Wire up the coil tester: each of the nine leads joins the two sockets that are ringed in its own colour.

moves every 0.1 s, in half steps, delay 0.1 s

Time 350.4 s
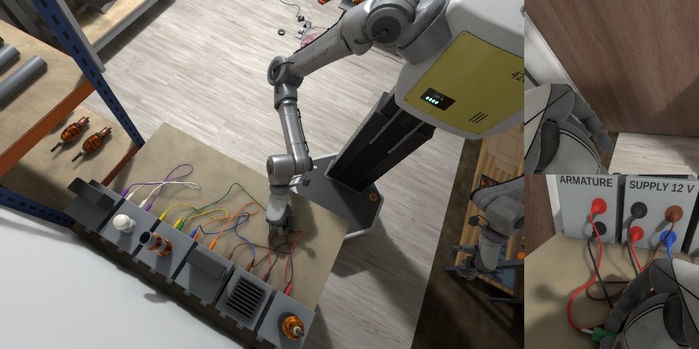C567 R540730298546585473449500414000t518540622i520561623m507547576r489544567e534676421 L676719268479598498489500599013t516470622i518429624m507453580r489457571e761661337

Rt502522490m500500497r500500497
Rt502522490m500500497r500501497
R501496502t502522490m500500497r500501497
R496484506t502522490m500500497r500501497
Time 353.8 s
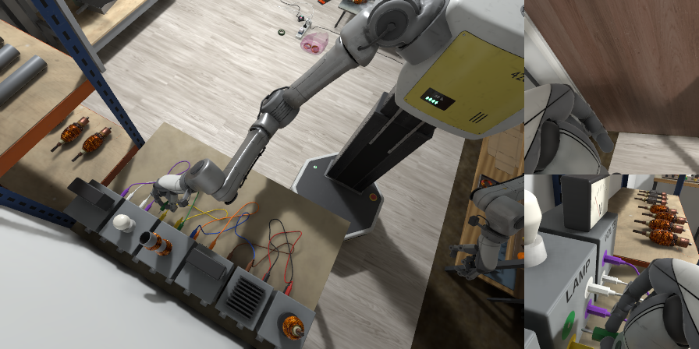C567 R437712309476588460415500552000t518540622i520561623m507549568r489546560e528677384 L676719268479598498489500599013t516470622i518429624m507453580r489457571e761661338

Rt502522490
R503498501t502522490
Rt502522490
R503498501t502522490
Rt502522490
R499496498502500499500t502522490
R497496497506498498500t502522490
R495496493507498495500t502522490
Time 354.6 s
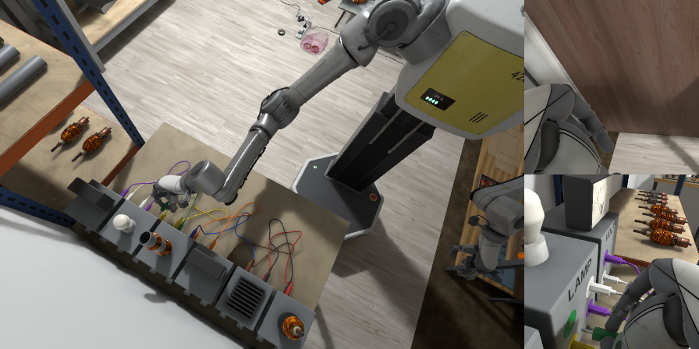C567 R437712308476589461414500552000t518540622i520561623m507549568r489546560e528677383 L676719268479598498489500599013t516470622i518429624m507453580r489457571e761661338

R495496493507498495500t502522490
R495494491505498496500t502522490
R495496493t502522490
R496498495t502522490
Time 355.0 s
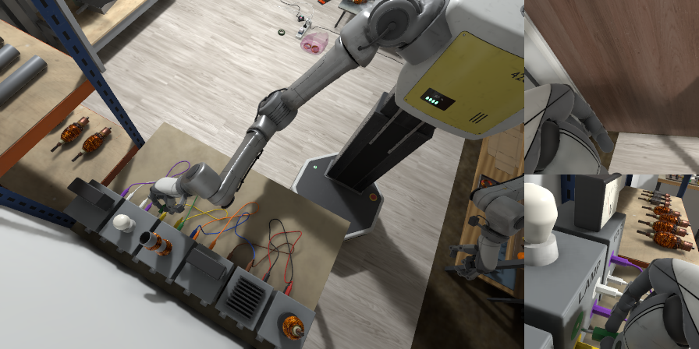C567 R436712307480591464414500550000t518540622i520561623m507549568r489546560e525675380 L676719268479598498489500599013t516470622i518429624m507453580r489457571e761661338

R499498496t502522490
R498498494t502522490
R498498494t502522490
Rt502522490
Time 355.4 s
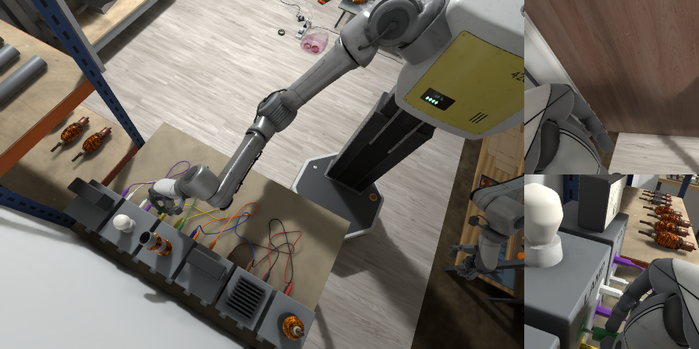C567 R435712306480591464414500550000t518540622i520561623m507549568r489546560e525674378 L676719268479598498489500599013t516470622i518429624m507453580r489457571e761661338

Rt502521490
R502498499t502521490
Rt502521490
Rt502521490
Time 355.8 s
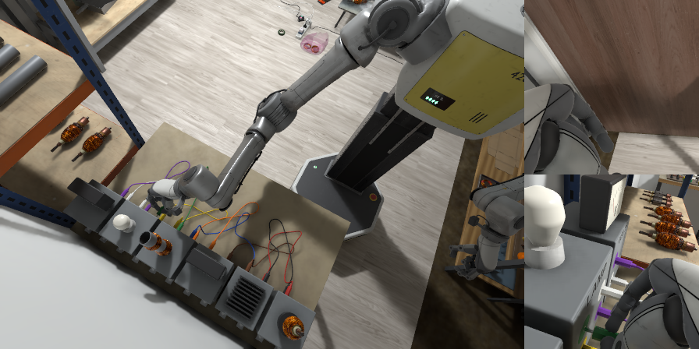C567 R435712305480591464414500551000t518540622i520561623m507549568r489546560e525674378 L676719268479598498489500599013t516470622i518429624m507453580r489457571e761661337

R501500497t503527486i504474483
R499500496t504529485i505473482
R498498494t504529485
R497498492t503529485
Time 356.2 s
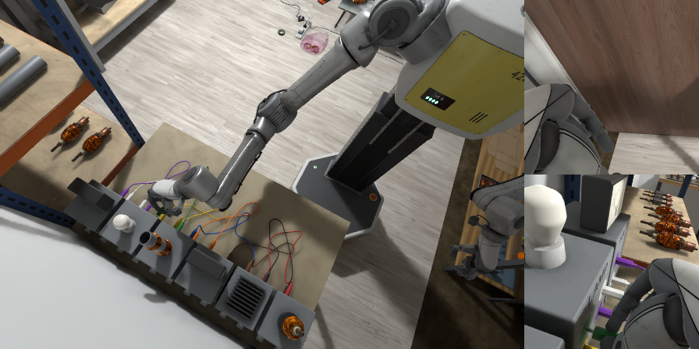C567 R435712305480591464414500551000t518540622i519561623m507549568r489546560e525674377 L676719268479598498489500599013t516470622i518429624m507453580r489457571e761661337

R496498489t504529484
R494498489t503529484
R493498486t503529484
R491498482t503529485
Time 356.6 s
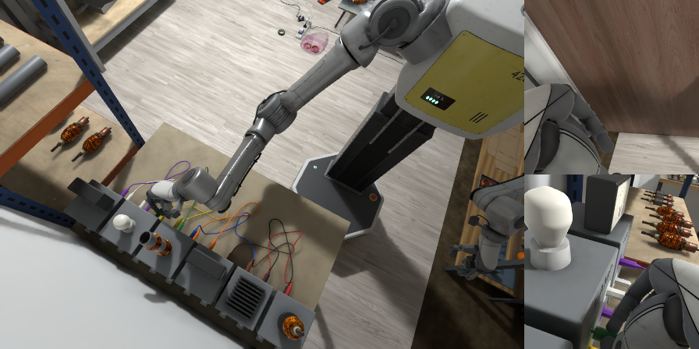C567 R434712304480591465414500551000t518540622i519561623m507549568r489546560e524673376 L676719268479598498489500599013t516470622i518429624m507453580r489457571e761661337

R491498482t503529485
Rt503529485
Rt504529485i506474482
Rt504529485
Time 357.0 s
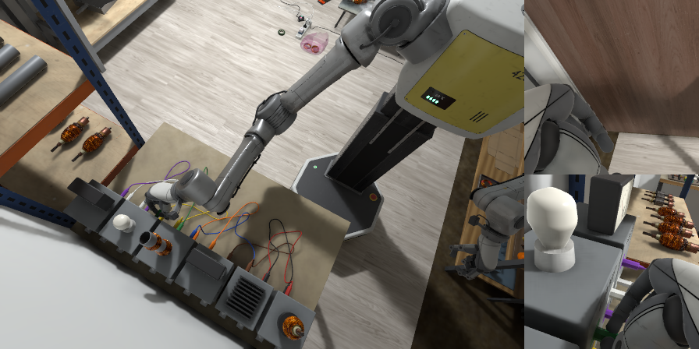C567 R433712303480591465414500551000t518540622i519561623m507549568r489546560e524672374 L677719268479598498489500599013t516470622i518429624m507453580r489457571e761661337

Rt504529485
R497496492t502516494i503485492
R501498496t500500501i500499500
R502498499500500500500t500499500i500501500
hold
R503500501t500499499i500500499
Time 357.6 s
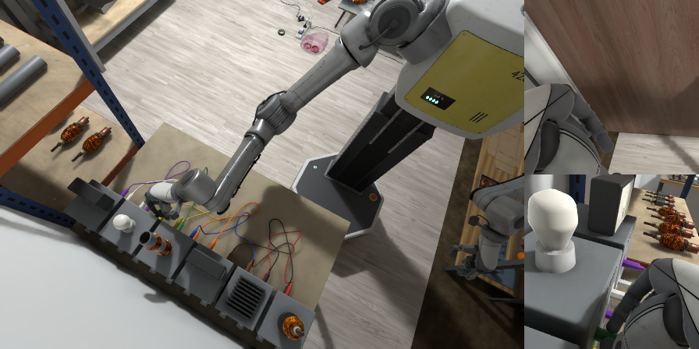C567 R433712303480591464414500550001t518539623i519562624m507549568r489546560e524672374 L676719268479598498489500599013t516470622i518429624m507453580r489457571e761661337

Rt500499500
Rt499495500i499504500m500500501r500500501
Rt499492500i499508500m500499506r500498505
R505490507i499510500m500498508r500499506
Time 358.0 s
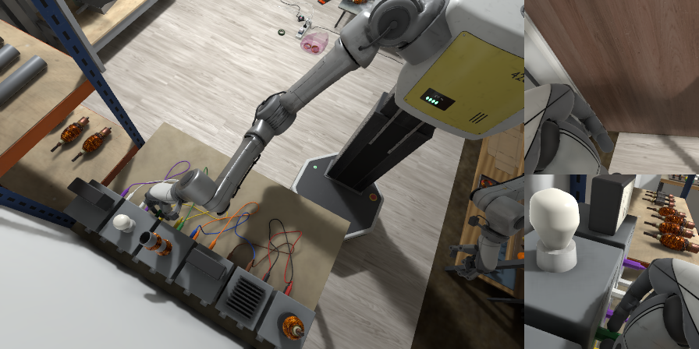C567 R433712302480591465414500550003t517537622i519564623m507549568r489546560e524672374 L676719268479598498489500599013t516470622i518429624m507453580r489457571e761661338

R507478513i499505500m500498508r500499506
R510462522i500501500m500500506r500499506e494500525
R516448533m500500504
R524440544500496500500m500501503r500499504
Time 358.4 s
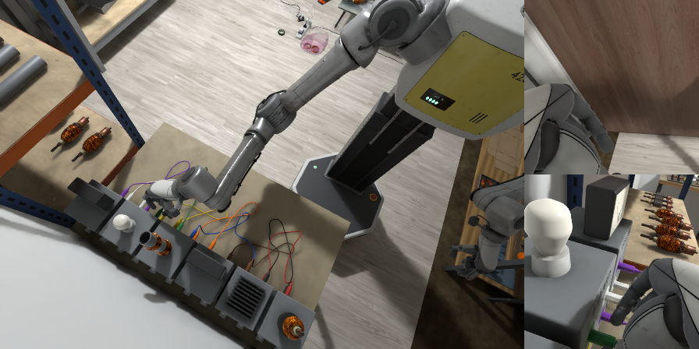C567 R435708305480591465414500551013t516530622i518572623m507546577r489545568e524673377 L676719268479598498489500599013t516470622i518429624m507453580r489457571e761661338

R532438561500490500500m500500502
R540444577498476501500
R546452594496460501500e512504642
R550460605496448499500e515490667
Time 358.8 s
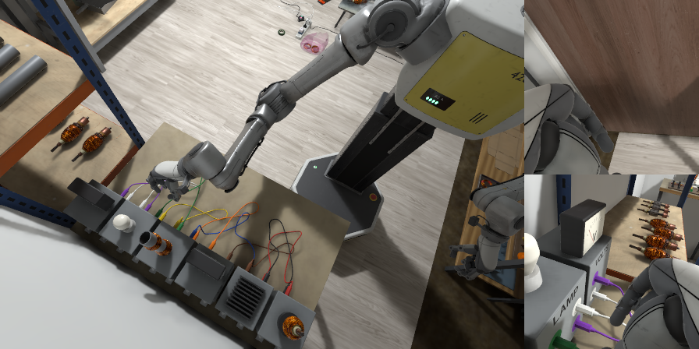C567 R441696316482591463410500544013t516530622i518572623m507547580r489544571e525675392 L676719268479598498489500599013t516470622i518429624m507453580r489457571e761661338

R553462608496442499500e517472674
R551464603496442499500e521458667
R549464597496446499500e521444656
R545468584496452499500e520438635
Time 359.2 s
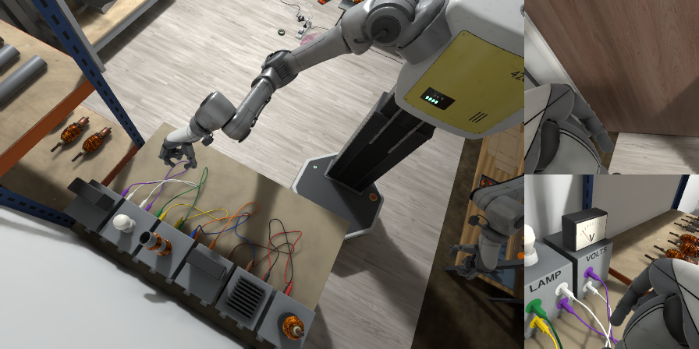C567 R452689337497590456400500508013t516530622i518572623m507547580r489544571e529671425 L676719268479598498489500599013t516470622i518429624m507453580r489457571e761661337

R538472571496460499500
R530478555496468499500
R521484541497476499500
R513490525497486499500
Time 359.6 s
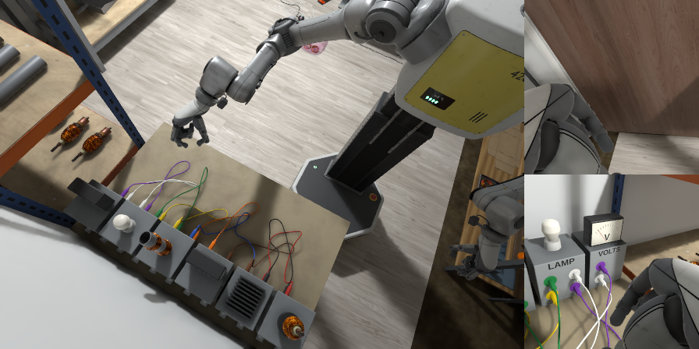C567 R460684351509589455402500479013t516530622i518572623m507547580r489544571e533659448 L676719268479598498489500599013t516470622i518429624m507453580r489457571e761661337

hold
hold
hold
hold
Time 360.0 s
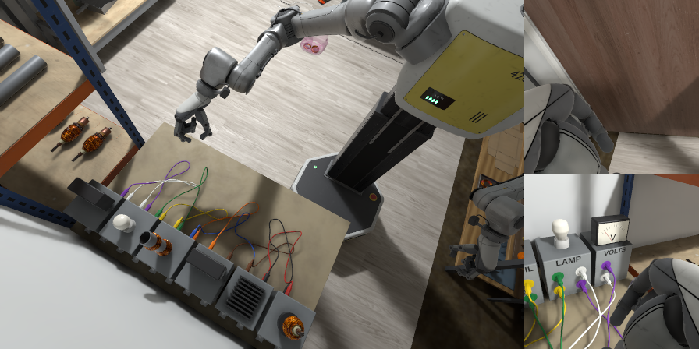C567 R462683354513588455404500473013t516530622i518572623m507547580r489544571e534656453 L676719268479598498489500599013t516470622i518429624m507453580r489457571e761661337

hold
hold
hold
hold
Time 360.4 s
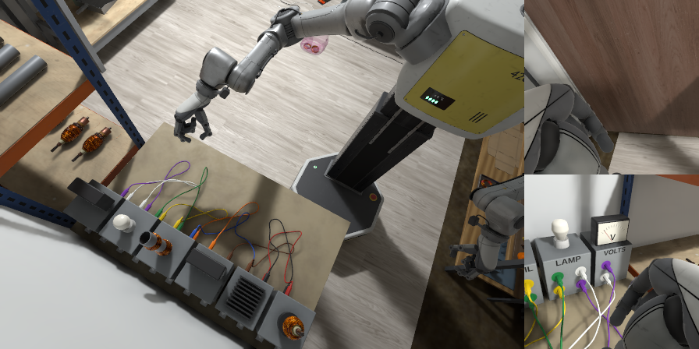C567 R462683354513588455404500473013t516530622i518572623m507547580r489544571e534656453 L676719268479598498489500599013t516470622i518429624m507453580r489457571e761661337

hold
hold
hold
hold
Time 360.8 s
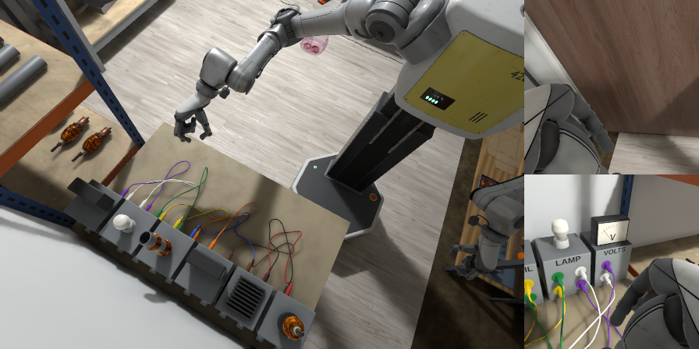C567 R462683354513588455404500473013t516530622i518572623m507547580r489544571e534656453 L676719268479598498489500599013t516470622i518429624m507453580r489457571e761661337

done
